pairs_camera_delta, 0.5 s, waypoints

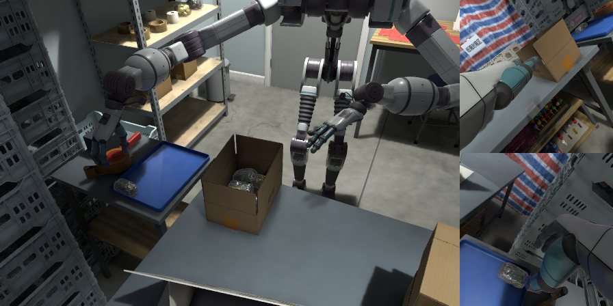R -406 10 1224, 5 79 62, -53 54 -65, 66, tips 21 15 153, 30 101 154, 6 101 154. L 372 -12 1302, -19 91 38, 74 -12 66, 35, tips 72 -128 92, 38 -177 120, 6 -189 126. Base. Camera 913, -5 -79 -62

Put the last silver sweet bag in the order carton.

R: position x=+8 y=+90 z=+71 rotation rx=-0.1 ry=+0.6 rz=+0.6 grip=-5 thumb thumb_x=+0 thumb_y=+2 thumb_z=+0 index index_x=+0 index_y=-3 index_z=+0 middle middle_x=+0 middle_y=-2 middle_z=+0 | L: position x=+0 y=+0 z=+0 grip=-1 thumb thumb_x=+0 thumb_y=+0 thumb_z=+0 index index_x=+0 index_y=+0 index_z=+0 middle middle_x=+0 middle_y=+0 middle_z=+0 | base forward=+0 left=+0 turn_left=+0.0
